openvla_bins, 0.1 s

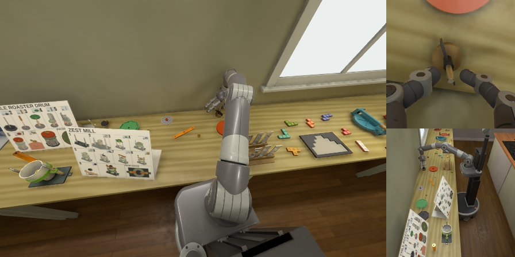R 226 -175 1077, -8 64 76, -94 20 -26, 26, tips 0 -26 176, 30 125 157, 0 23 178, -30 119 162. Base. Head -16 52. Camera 826, 0 -62 -78

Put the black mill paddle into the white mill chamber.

128 128 128 128 128 128 32 128 133 128 128 128 128 128 124 127 128 128 128 128 128 128 128 128
